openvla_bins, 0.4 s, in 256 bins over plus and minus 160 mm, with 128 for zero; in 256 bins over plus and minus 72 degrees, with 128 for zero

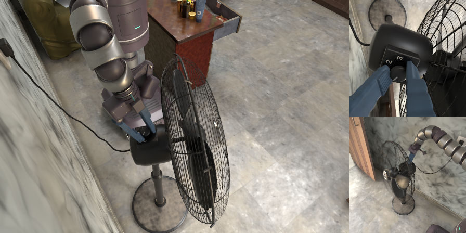R -84 41 757, 27 59 76, 74 -63 24, 32. Camera 1540, 1 -58 -81

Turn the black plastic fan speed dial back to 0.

127 127 129 125 118 115 59
